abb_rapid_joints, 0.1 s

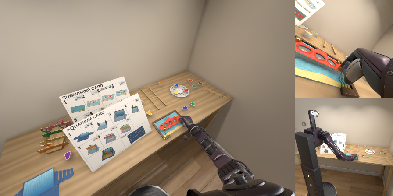R joints 7 35 -17 55 -7 20 49, 514 -349 28, 59 12 -80, 80 2 59, 0, tips 18 37 67, 13 49 107, 5 37 62, -8 33 56, -19 33 51. Torso joints 801. Base. Camera 124 -16 724, 69 -14 -71, -21 -98 0
MoveAbsJ [6.9,35.2,-16.8,55.3,-7.5,19.8,48.8], vmax, fine, tool0;
g_MoveTo 0.0;
Set_thumb [17.7,37.0,67.4];
Set_index [13.0,49.2,106.9];
Set_middle [5.4,36.5,62.2];
Set_ring [-8.2,33.3,56.0];
Set_little [-19.1,32.6,50.6];
Set_torso [801.0];
Set_base [0.0,0.0,0.0];

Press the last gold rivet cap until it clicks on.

MoveAbsJ [8.3,34.5,-18.0,52.1,-7.9,20.4,48.8], vmax, fine, tool0;
Set_thumb [17.6,37.1,67.5];
Set_index [16.0,31.6,101.4];
Set_middle [5.5,36.7,62.2];
Set_ring [-8.3,33.4,56.1];
Set_little [-19.0,32.7,50.6];
Set_torso [800.0];
Set_base [0.0,0.1,0.0];
